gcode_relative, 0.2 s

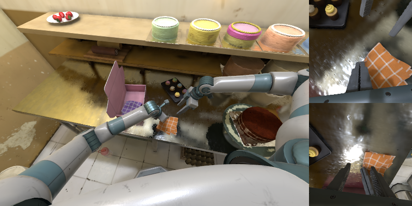R 497 -264 113, 13 32 -94, -93 38 0, 60. L 508 -173 19, 22 -41 -88, -88 -47 0, 2. Base. Head -12 54. Camera 127 -17 761, 57 -12 -81, -20 -98 0

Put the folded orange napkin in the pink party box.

T2 G91 G1 X-0.7 Y1.0 Z6.0 A0.0 B0.0 C0.0 S0.5
